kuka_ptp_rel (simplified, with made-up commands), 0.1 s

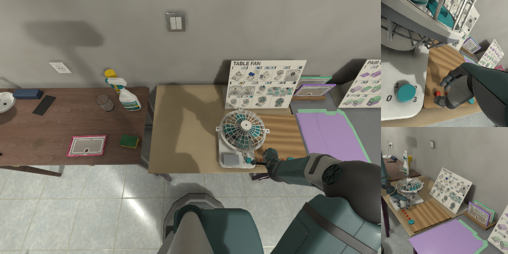R joints -56 55 115 -27 -2, 338 430 51, 1 -1 -100, 55 84 0, 27, tips 15 25 125, 21 68 126, 4 68 125. Torso joints 715. Base. Head 90 65. Camera -60 234 884, 0 42 -91, 100 0 0

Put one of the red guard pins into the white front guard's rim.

PTP_REL {A1 0.11, A2 0.66, A3 -0.27, A4 -0.40, A5 -0.09}
GRIP(27.3)
